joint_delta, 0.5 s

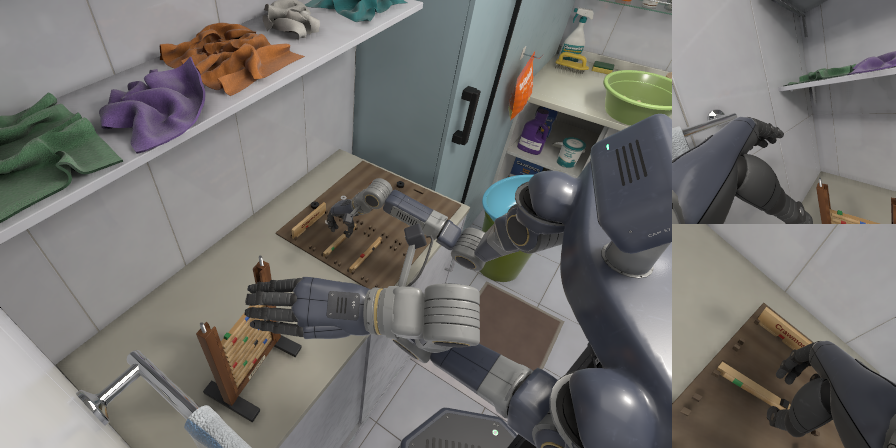R joints 60 36 -40 72 19 -64 7, 538 -493 841, 0 0 -100, 89 -46 0, 38, tips 15 20 125, 24 73 126, 6 73 125, -10 40 66, -21 39 60. L joints -38 76 24 118 -33 -104 2, 511 124 1321, 62 -33 -71, -78 -34 -52, 96, tips 15 12 123, 21 -106 124, 4 -106 125, -13 -107 122, -28 -104 102. Torso joints 608. Base. Camera 379 486 1852, 13 -70 -70, -98 -18 0

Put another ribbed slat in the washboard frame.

R497500500499498501503501t500500500i500500500m500501500l501500499 B500500500
